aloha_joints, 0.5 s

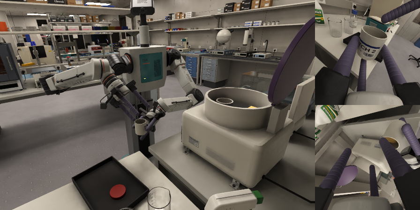R joints 147 101 45 127 68 68 -106, 568 -372 242, 66 34 -68, -60 -32 -74, 80. L joints 43 4 106 96 -15 31 70, 540 -354 133, 50 -86 -9, -73 -47 50, 60. Torso joints 783. Camera 1115 -668 531, -75 53 -39, 59 81 -3
[0.742, 0.064, 1.850, 1.681, -0.256, 0.541, 1.225, 0.52, 2.574, 1.771, 0.786, 2.217, 1.192, 1.187, -1.855, 0.69, 0.783]

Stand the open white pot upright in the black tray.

[0.742, 0.063, 1.851, 1.680, -0.257, 0.541, 1.225, 0.44, 2.558, 1.831, 0.775, 2.306, 1.138, 1.144, -1.792, 0.69, 0.783]
